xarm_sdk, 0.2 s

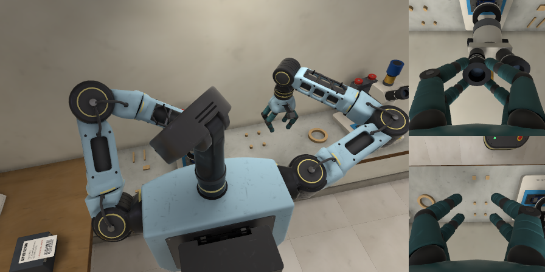R 382 -300 1118, 0 0 -100, 0 100 0, 42, tips 18 -29 131, 19 29 131, -19 29 131, -19 -29 131. L 386 -35 1152, 72 -2 -69, 2 100 0, 21, tips 19 19 130, 19 -18 130, -19 -18 130, -19 18 130. Base. Camera -309 41 1875, 68 -7 -73, -19 -98 -8
right.set_servo_cartesian([382.2, -299.7, 1118.1, 179.7, 0.3, 179.9])
right.set_gripper_position(321)
right.move_thumb(18.2, -29.4, 131.1)
right.move_index(18.6, 29.0, 131.3)
right.move_middle(-18.6, 29.2, 130.7)
right.move_ring(-18.6, -29.2, 131.4)
left.set_servo_cartesian([386.3, -34.7, 1151.6, -179.6, 46.1, 179.2])
left.set_gripper_position(159)
left.move_thumb(18.5, 18.7, 130.0)
left.move_index(18.6, -18.4, 130.2)
left.move_middle(-18.6, -18.5, 130.0)
left.move_ring(-18.6, 18.5, 130.3)
base.move(0.0, 0.0, 0.0)

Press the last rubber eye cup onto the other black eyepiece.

right.set_servo_cartesian([382.3, -299.7, 1118.0, 179.8, 0.2, 179.9])
right.set_gripper_position(324)
right.move_thumb(18.4, -29.4, 130.6)
right.move_index(18.6, 28.9, 131.4)
right.move_middle(-18.6, 29.2, 130.6)
right.move_ring(-18.6, -29.2, 131.5)
left.set_servo_cartesian([390.2, -35.2, 1147.1, -179.6, 46.2, 179.2])
left.set_gripper_position(45)
left.move_thumb(17.3, 5.6, 125.0)
left.move_index(22.6, 2.5, 121.2)
left.move_middle(-14.6, 2.6, 120.9)
left.move_ring(-14.6, -2.6, 121.2)
base.move(0.1, 0.1, 0.0)
